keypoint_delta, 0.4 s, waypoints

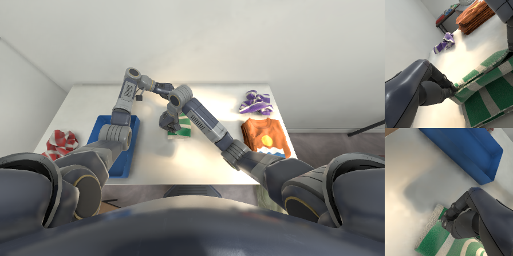R -95 581 297, 27 96 1, -96 27 -3, 0, tips 15 41 124, 22 48 125, 6 52 126, -12 47 122, -28 49 110. L -108 581 479, 31 95 1, -95 31 -3, 0, tips 13 -48 124, 21 -52 126, 3 -50 127, -13 -47 122, -28 -49 109. Base. Head 0 62. Camera 666, 0 88 47, 100 0 0

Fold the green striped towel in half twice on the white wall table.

R468531497520491505521495504t505535480i497479489m499487493r500500500l500500500 L463531500522495503520491504t508463479i497524488m503514493l500500500 B500500500
